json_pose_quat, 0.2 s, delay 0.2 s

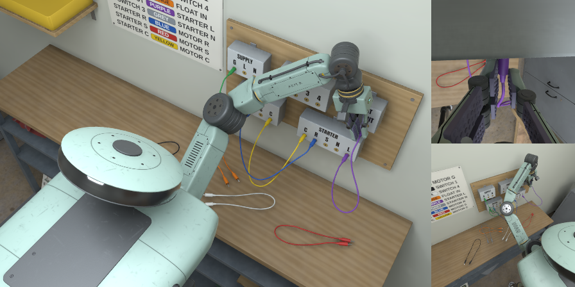R 694 -317 407, 10 -34 -94, 5 -94 34, 11. Base. Camera -238 -488 1410, 52 37 -77, 56 -83 -1
{"arm": {"position": [0.694, -0.317, 0.407], "rotation": [0.172, 0.983, 0.035, 0.045], "gripper": 0.011}, "base": [0.000, 0.000, 0.000]}

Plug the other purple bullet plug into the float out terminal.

{"arm": {"position": [0.700, -0.316, 0.407], "rotation": [0.172, 0.983, 0.036, 0.048], "gripper": 0.000}}
